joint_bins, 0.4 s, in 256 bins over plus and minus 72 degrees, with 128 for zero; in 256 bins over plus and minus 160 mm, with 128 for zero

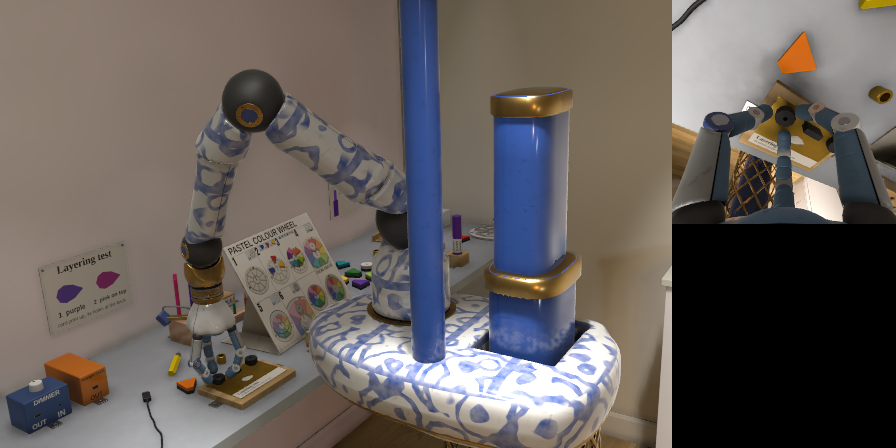R joints -60 43 -36 123 52 31 70, 389 186 43, 0 0 -100, 7 -100 0, 31, tips 0 -23 146, 20 12 147, -21 12 147. Torso joints 468. Base. Camera -543 996 644, 59 -77 -26, -80 -59 -6

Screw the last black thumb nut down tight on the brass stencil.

135 127 137 128 122 122 94 57 128 128 128 128 128 128 128 128 128 128 128 128 128
